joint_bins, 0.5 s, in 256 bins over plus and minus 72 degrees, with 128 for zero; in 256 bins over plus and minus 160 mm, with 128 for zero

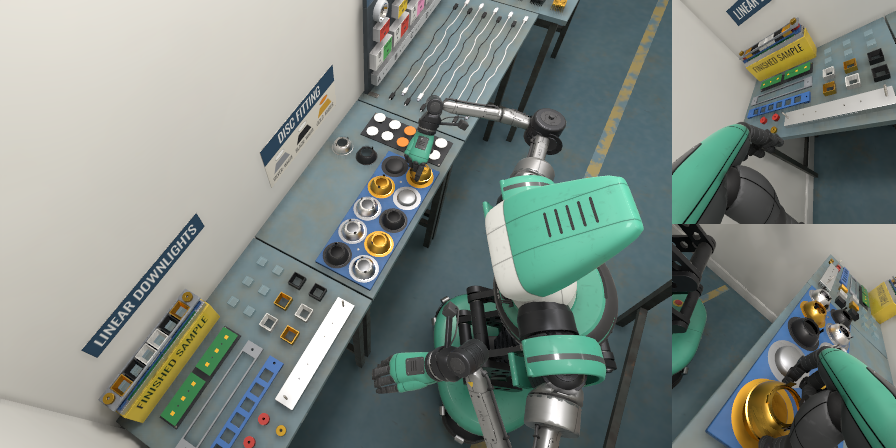R joints 118 121 -97 112 121 -85 -74, 312 -467 50, 0 0 -100, 42 91 0, 40, tips 15 8 124, 16 82 125, 7 45 63, -10 43 56, -22 42 51. L joints 107 73 -49 135 88 -101 59, 413 220 237, 0 0 -100, -100 0 0, 96, tips 15 12 123, 21 -106 124, 4 -106 125, -13 -107 122, -28 -104 102. Torso joints 140. Base. Camera 488 451 1318, 7 -49 -87, -100 -2 -7

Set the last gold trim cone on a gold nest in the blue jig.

127 128 124 128 127 132 125 68 128 128 128 127 128 127 128 128 128 128 128 128 128 128 128 128 128 128 128 128 128 128 255 128 128 128 128 128 128 128 128 128 128 128 128 128 128 128 128 128 128 128
